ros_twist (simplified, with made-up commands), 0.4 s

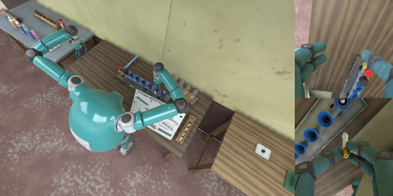R 438 -180 243, 1 1 -100, -65 -76 -1, 6, tips 0 -11 145, 12 11 146, -12 12 146. L 299 470 315, 0 0 -100, 97 24 0, 56, tips 0 37 145, 12 -36 147, -12 -36 147. Base. Camera -142 -476 1219, 41 26 -88, 58 -81 3

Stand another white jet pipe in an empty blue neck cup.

right_twist: {linear: {x: 0.006, y: 0.020, z: 0.000}, angular: {x: 0.00, y: 0.00, z: -0.07}}
right_gripper: {position: 0.000}
right_thumb: {thumb_x: 0.000, thumb_y: 0.000, thumb_z: 0.000}
right_index: {index_x: 0.000, index_y: 0.000, index_z: 0.000}
right_middle: {middle_x: 0.000, middle_y: 0.000, middle_z: 0.000}
left_twist: {linear: {x: 0.000, y: 0.000, z: 0.000}, angular: {x: 0.00, y: 0.00, z: 0.00}}
left_gripper: {position: 0.056}
left_thumb: {thumb_x: 0.000, thumb_y: 0.000, thumb_z: 0.000}
left_index: {index_x: 0.000, index_y: 0.000, index_z: 0.000}
left_middle: {middle_x: 0.000, middle_y: 0.000, middle_z: 0.000}
cmd_vel: {linear: {x: 0.000, y: 0.000}, angular: {z: 0.000}}
